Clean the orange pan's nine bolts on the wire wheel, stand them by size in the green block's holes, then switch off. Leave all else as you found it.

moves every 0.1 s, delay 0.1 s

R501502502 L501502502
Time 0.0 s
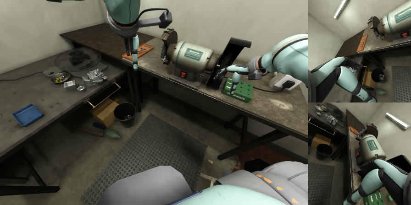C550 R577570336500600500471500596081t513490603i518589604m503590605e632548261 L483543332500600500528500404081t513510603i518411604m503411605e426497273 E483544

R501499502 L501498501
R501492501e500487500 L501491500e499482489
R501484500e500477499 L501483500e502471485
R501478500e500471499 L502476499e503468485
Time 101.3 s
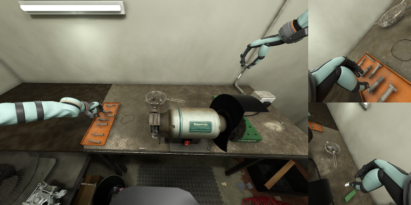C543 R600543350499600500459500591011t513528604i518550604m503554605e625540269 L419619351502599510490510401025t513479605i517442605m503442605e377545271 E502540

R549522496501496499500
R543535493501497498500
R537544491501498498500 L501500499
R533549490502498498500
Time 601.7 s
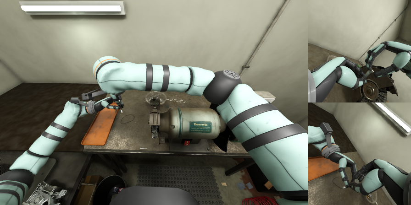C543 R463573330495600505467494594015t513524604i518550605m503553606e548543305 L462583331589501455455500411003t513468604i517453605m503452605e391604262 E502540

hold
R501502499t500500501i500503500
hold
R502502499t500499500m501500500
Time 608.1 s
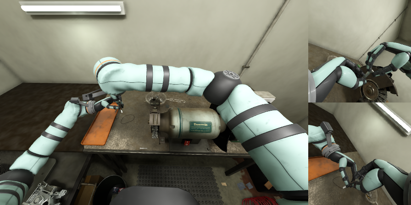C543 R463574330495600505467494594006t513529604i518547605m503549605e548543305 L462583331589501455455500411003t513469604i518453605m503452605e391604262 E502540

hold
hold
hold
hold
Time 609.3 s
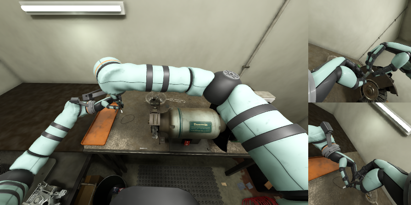C543 R463574330495600505467494594006t513529604i518547605m503549605e548543305 L462583331589501455455500411003t513469604i518453605m503452605e391604262 E502540

hold
hold
hold
hold
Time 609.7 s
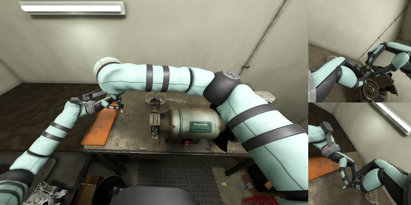C543 R463574330495600505467494594006t513529604i518547605m503549605e548543305 L462583331589501455455500411003t513469604i518453605m503452605e391604262 E502540

hold
hold
hold
hold
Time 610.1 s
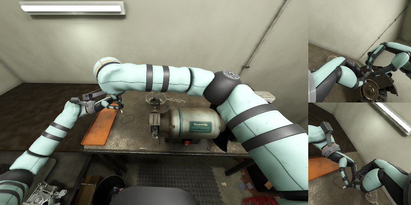C543 R463574330495600505467494594006t513529604i518547605m503549605e548543305 L462583331589501455455500411003t513469604i518453605m503452605e391604262 E502540

hold
hold
hold
Lt501489496m500503499
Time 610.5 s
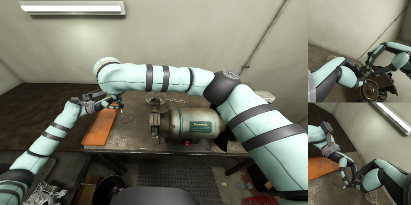C543 R463574330495600505467494594006t513529604i518547605m503549605e548543305 L462583331589501455455500411003t513469604i518453605m503452605e391604262 E502540

Lt500495498i500504498m500501499
Lt500501500i500499500m500499500
hold
Lt500502500i500498500m500498500
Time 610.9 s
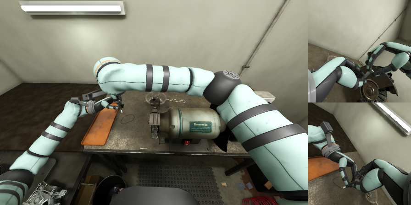C543 R463574330495600505467494594006t513529604i518547605m503549605e548543305 L462583331589501455455500411005t513469604i518452605m503452605e391604262 E502540

Lt500502500i500498500m500498500
R502500499 Lt500503500i500497500m500496500
Lt500508500i500491500m500492500
R501500499
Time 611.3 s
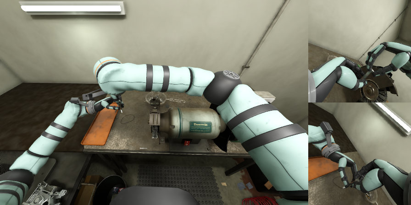C543 R463574330495600505467494594006t513529604i518547605m503549605e548543305 L462583331589501455455500411010t513472604i518450605m503449605e391604262 E502540

Li500494500
Lm501498500
hold
hold
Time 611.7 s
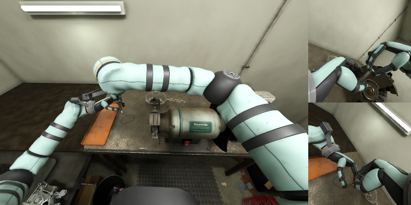C543 R463574330495600505467494594006t513529604i518547605m503549605e548543305 L462583331589501455455500411024t512478604i518442605m503442605e391604262 E502540

hold
hold
L499501500
L496502502
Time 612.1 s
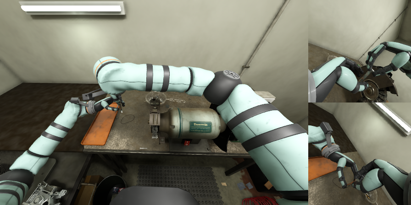C543 R463574330495600505467494594006t513529604i518547605m503549605e548543305 L462583331589501455455500411024t512479604i518442605m504442605e391604262 E502540

R501498499 L491504504500500501500
R501494499 L485506507499498502500
R502488499 L481508509497495504500
R502480499 L480509510495492508500
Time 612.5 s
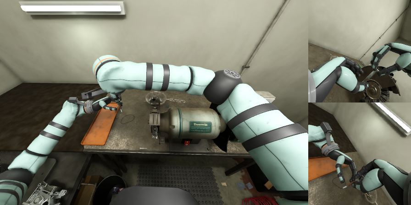C543 R463572330495600505467494594006t513529604i518547605m503549605e548542305 L458584333590502456456498410024t512479604i518442605m504442605e390603262 E502540

R507473501500499499500 L481510509492488511500
R513467503499498499500 L482510508490484514500
R522465507498496499500 L484510508490482515500
R531464510498494498500 L485510508490482516500
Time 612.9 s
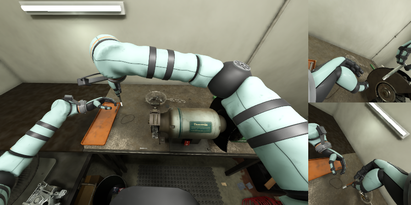C543 R466561331496600504466495594006t513529604i518547605m503549605e550535304 L449589338595512472474482405024t512479604i518442605m504442605e383595258 E502540

R539467512498494497500t499510497i499494498m501494498e525485498 L485511509489483516500
R544472513498495497500t499512496i499493497m501494497e528490498 L485511509488482516500
R549480512t500513496m501493497 L485510508489482516500
R553488510 L485509508489483516500
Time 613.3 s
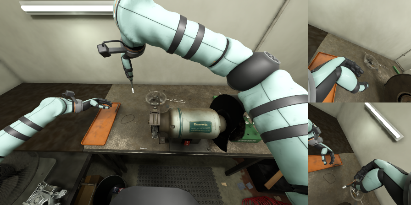C543 R482546336499600501458499591006t512529604i518546605m504549606e562531304 L442594343594532494507463407024t512479604i518442605m504442605e374579255 E502540

R557494509500502499500 L485510509489482516500
R559498509499504499500 L485510510489482516500
R559500509499504500500 L485510509489482516500
R559500509500503500500e539505487 L485510510489482516500
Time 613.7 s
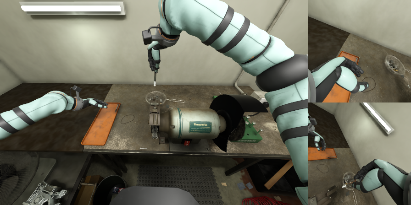C543 R506542341500600500460500591006t512529604i518545604m504549606e581532302 L435599348583554511540455420024t512479604i518442605m504442605e372565259 E502540

R559500509500503499500e535506486 L486510510489482516500
R559500508500504499500 L486510510489482517500
R559500508500504500500 L486510510489482517500
R559500508500503500500 L487511510489482516500
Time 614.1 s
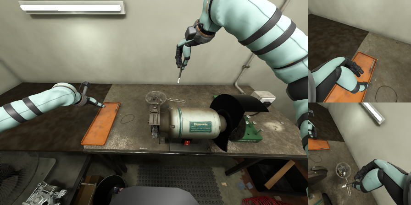C543 R531541345500600500464500593006t512529604i518545604m504549606e599536295 L427604353563575520570457443024t512479604i518442605m504442605e375561267 E502540

R543500506500503499500 L491508507492486512500
R519501502
hold
Rt501509497i500498499m500494497 L501501499499500500500
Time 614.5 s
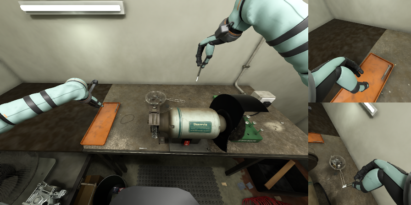C543 R549541347500600500468500595006t512529604i518545604m504549606e608538288 L421607356545586522586465462024t512479604i518442605m504442605e379561275 E502540

R500501498 L501501499
hold
hold
hold
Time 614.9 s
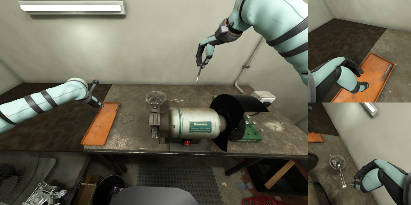C543 R549541347501600500468500595006t513529604i518546605m504549605e608538288 L422607356545587521586464463024t512479604i518442605m504442605e380562276 E502540

L502500499
hold
hold
hold
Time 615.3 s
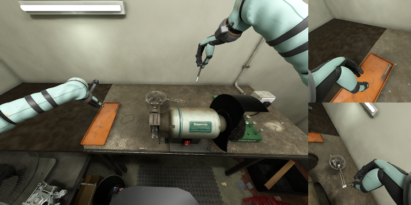C543 R549541347501600500468500595006t513529604i518546605m504549605e608538288 L422607356546587521586464463024t512479604i518442605m504442605e380562276 E502540

hold
R526501501e509503493 L494505504496493507500
R551501503 L488510509491485513500
R561503503499498501500 L488511512489482516500
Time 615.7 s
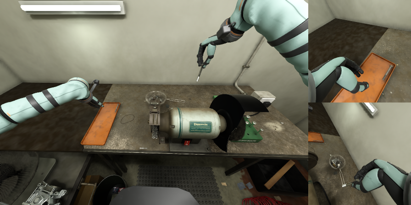C543 R553541348501600500468500595006t513529604i518546605m504548605e610539287 L420608357541589521588467467024t512479604i518442605m504442605e382562278 E502540

R562503502500497500500t499511496i499495498m500494497 L488511512489482516500
R560502500500497500500t500513496i499494498m500493497 L488512511490483515500
R558502499500496500500 L488514509491485514500
R558502498500496499500 L491515506493489511500e525493521
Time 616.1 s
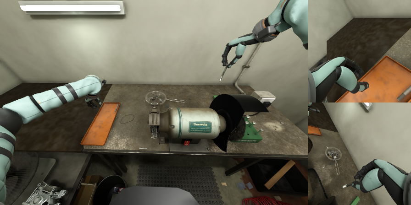C543 R579542349500600500464500593006t513529604i517546605m504548605e620543277 L414613362516598513599485496024t512479604i518442606m504442605e393562291 E502540

R558502498500496499500e506500491 L495514504496493507500e518488515
R557504497500496500500e504501493 L497511502498496504500e510491508
R553509494500496499500 L499508500
R545517488500497499500
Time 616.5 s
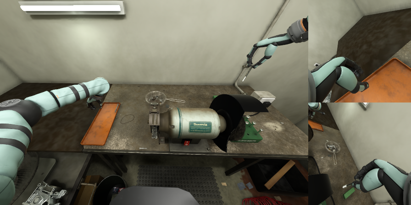C543 R604542349499600500458500591005t513530604i517546605m503549605e624545271 L410619364503600506600496509024t512479604i518442605m504442605e401561298 E502540

R536526481501498500500 L500502499
R527536473501498500500t499510496i500495498 L500501499
R520543468501497500500t498508497i500496499m500494497
R517546466t498509497e514516456
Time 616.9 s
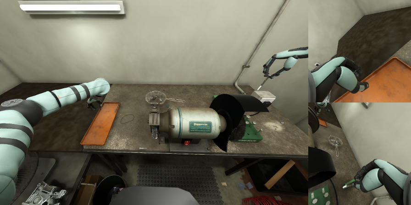C543 R621553341499600501454499589005t513530604i517546605m503549605e631550259 L410620364503600506600497509024t512479604i518442605m504442605e402561298 E502540

R515547467500498501500t499511496i500495498m500493497
R512550469t499512496i499494498m501493497
R509552472500499500500t499513496
R506550477e501527476
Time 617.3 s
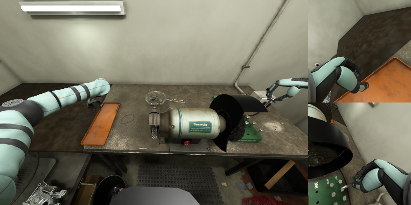C543 R627573328499600503452497588005t513529604i518546605m503548605e636560240 L410620364503600506600497509024t512479604i518442605m504442605e402562298 E502540

R504548482e498528483
R503543488t500511496i500496498
R502536493t500509497i500498499m500494497
R500530496
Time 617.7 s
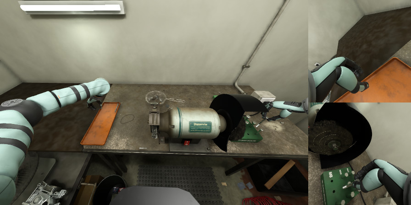C543 R629593320499600503451497587005t512529604i517546605m504549606e635573230 L410620364503600506600497509024t512479604i518442605m504442605e402561298 E502540

R500523498
R500515499t499509497i500497499
R500510499
hold
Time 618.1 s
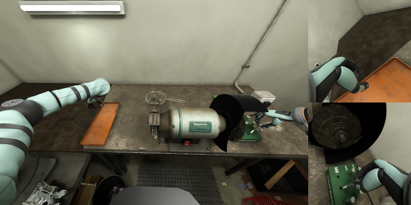C543 R630604319499600503451497587006t512529604i517546605m503549605e634580229 L410620364503600506600497509024t512479604i518442605m504442605e402561298 E502540

hold
hold
hold
hold
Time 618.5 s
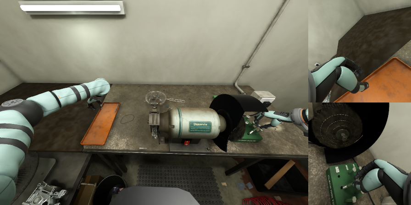C543 R629605319499600503451497587006t512529604i518546605m503549605e633580229 L410620364503600506600497509024t512479604i518442605m504442605e402561298 E502540

L499501500
hold
R500501500
hold
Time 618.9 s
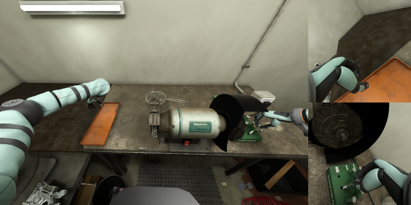C543 R629605319499600503451497587006t512529604i518546605m503549605e633580229 L410620364503600506600497509024t512479604i518442605m504442605e402562298 E502540

hold
hold
hold
hold
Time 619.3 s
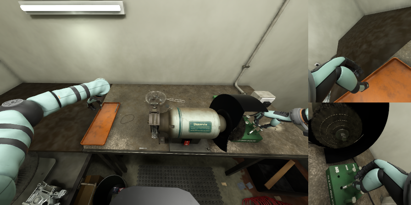C543 R629605319499600503451497587006t512529604i518546605m503549605e633580229 L410620364503600506600497509024t512479604i518442605m504442605e402562298 E502540

hold
hold
hold
R500500499
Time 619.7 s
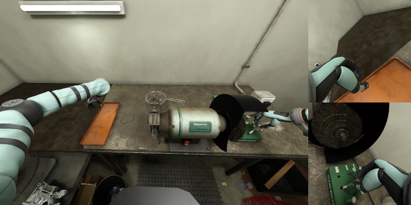C543 R629605319499600503451497587006t512529604i518546605m503549605e633580229 L410620364503600506600497509024t512479604i518442605m504442605e402562298 E502540

hold
hold
R500501499
hold
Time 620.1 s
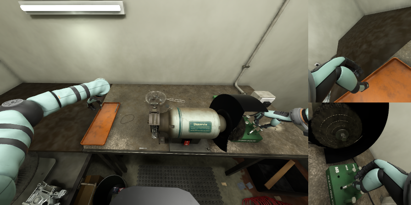C543 R629604319499600503451497587006t512529604i518546605m503549605e633580229 L410620364503600506600497509024t512479604i518442605m504442605e402562298 E502540

hold
hold
hold
hold
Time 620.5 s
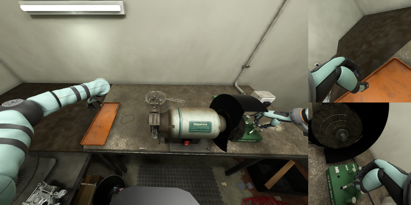C543 R629605319499600503451497587006t512529604i518546605m503549605e633580229 L410620364503600506600497509024t512479604i518442605m504442605e402562298 E502540

hold
hold
hold
hold
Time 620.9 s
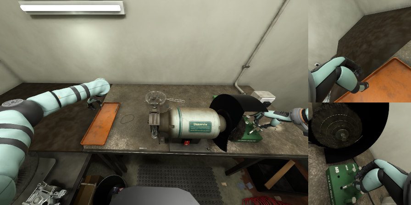C543 R629605319499600503451497587006t512529604i518546605m503549605e633580229 L410620364503600506600497509024t512479604i518442605m504442605e402562298 E502540

hold
hold
hold
hold
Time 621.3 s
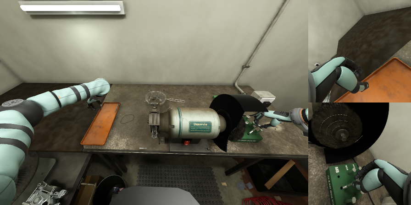C543 R629605319499600503451497587006t512529604i518546605m503549605e633580229 L410620364503600506600497509024t512479604i518442605m504442605e402562298 E502540

hold
hold
hold
hold
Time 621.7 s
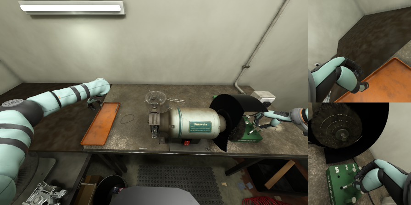C543 R629605319499600503451497587006t512529604i518546605m503549605e633580229 L410620364503600506600497509024t512479604i518442606m504442605e402562298 E502540

hold
hold
hold
hold
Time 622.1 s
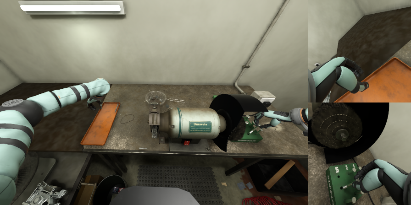C543 R629605319499600503451497587006t512529604i518546605m503549605e633580229 L410620364503600506600497509024t512479604i518442606m504442605e402562298 E502540

R499506499
R498510499
R499509499
R500507499
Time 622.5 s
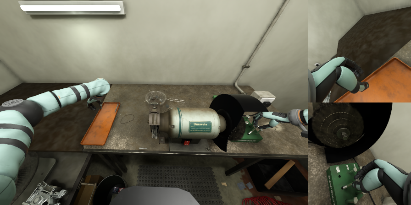C543 R629607319499600502451497587006t512529604i518546605m503549605e633581229 L410620364503600506600497509024t512479604i518442605m504442605e402562298 E502540

R500506499
R500506499
hold
hold
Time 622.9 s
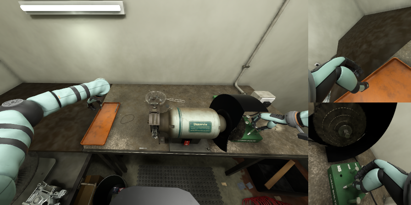C543 R629609319499600503451497587006t512529604i518546605m503549605e633583229 L410620364503600506600497509024t512479604i518442605m504442605e402562298 E502540

hold
hold
hold
hold
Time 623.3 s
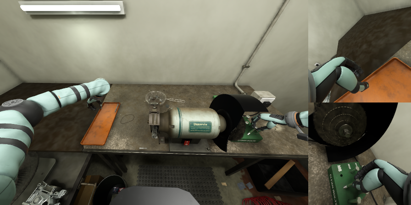C543 R629609319499600503451497587006t512529604i518546605m503549605e632583229 L410620364503600506600497509024t512479604i518442605m504442605e402562298 E502540

hold
hold
hold
hold
